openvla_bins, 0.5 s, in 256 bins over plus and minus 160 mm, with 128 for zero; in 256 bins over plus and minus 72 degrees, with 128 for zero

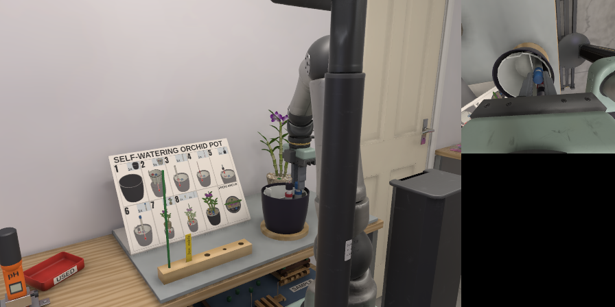R 208 95 1128, 2 97 26, 45 22 -87, 20. Base. Camera 562, -2 -97 -25

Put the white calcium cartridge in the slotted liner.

128 122 127 127 128 128 70 128 128 128
